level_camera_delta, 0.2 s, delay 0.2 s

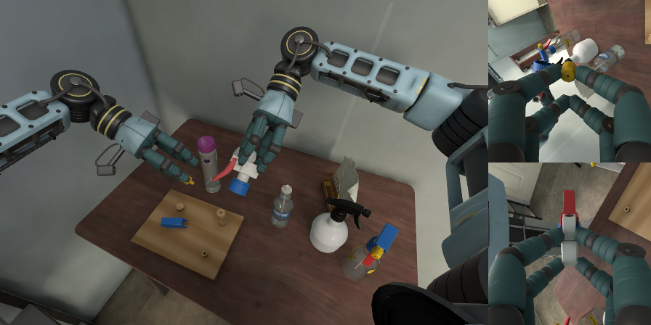R 14 317 296, -41 63 -66, -15 67 73, 6, tips 18 -11 130, 19 11 130, -19 13 130, -19 -13 130. L -111 339 297, 79 56 -24, -36 75 55, 9, tips 18 11 130, 19 -14 131, -19 -4 130, -19 5 130. Base. Head -23 47. Camera 639, 0 73 68, 100 0 0

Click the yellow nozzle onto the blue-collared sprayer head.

R468512482474498507494t498524487i503462471m502456459r502544458 L535460507498502477491t500470481i500546462m500539464r500461464 B500500500
